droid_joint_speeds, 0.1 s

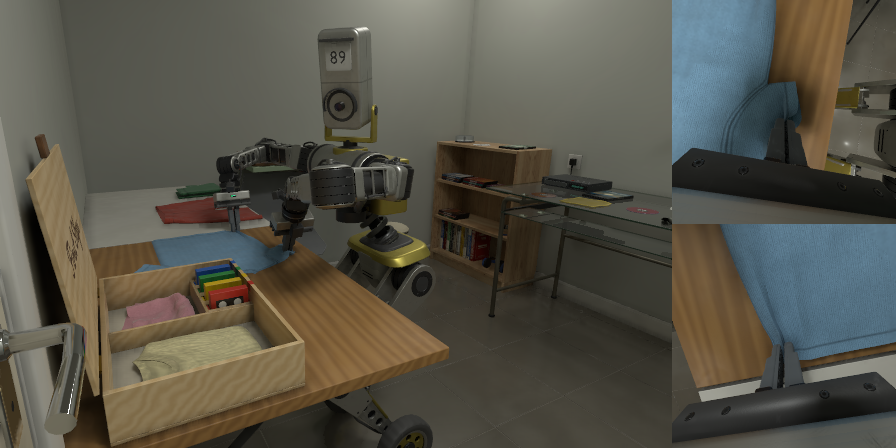R joints 104 86 -107 131 -82 77 -43, 309 -277 16, 1 24 -97, 100 -6 0, 4. L joints 98 32 -104 138 -99 54 16, 246 -5 17, -3 -43 -90, -100 6 0, 2. Torso joints 257. Base. Camera 738 1091 423, -49 -83 -27, -86 51 1

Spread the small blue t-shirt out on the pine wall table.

[0.06, 0.00, 0.07, -0.01, 0.08, 0.09, 0.01, 0.97, 0.04, 0.01, 0.06, -0.01, 0.09, 0.02, -0.03, 0.97, 0.001, 0.000, 0.000, 0.00]
